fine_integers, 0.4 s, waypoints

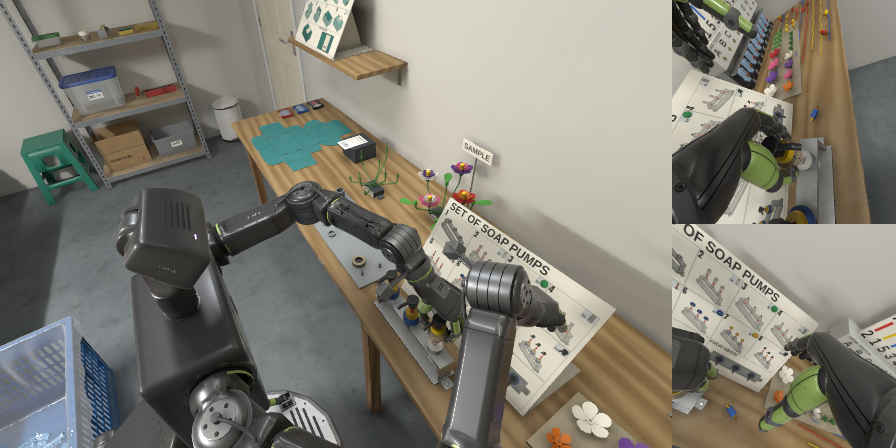R 530 -311 268, 0 0 -100, 100 0 0, 96, tips 15 -12 123, 21 106 124, 4 106 125, -13 107 122, -28 104 102. L 479 -188 145, -1 0 -100, -49 87 0, 34, tips 15 -22 124, 24 -72 125, 6 -70 125, -10 -42 56, -22 -42 51. Base. Camera 134 -522 849, 29 71 -65, 89 -45 -9
53032,-31115,26843,-22185,-22181,8,9600,1495,-1205,12306,2110,10565,12424,395,10633,12532,-1254,10669,12163,-2815,10436,10223,47906,-18790,14538,7953,-30340,-28,3407,1475,-2191,12422,2353,-7163,12535,561,-7032,12506,-967,-4187,5616,-2184,-4170,5090,0,0,0

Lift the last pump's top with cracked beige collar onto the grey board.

52999,-31064,26920,-22193,-22196,12,9600,1492,-1200,12307,2112,10562,12425,393,10631,12533,-1256,10666,12164,-2816,10434,10224,48514,-15970,20563,7948,-30333,-23,1899,1678,-4299,11821,2233,-5987,12303,565,-6170,12216,-1020,-4287,5573,-2143,-4147,5113,5,-2,-1
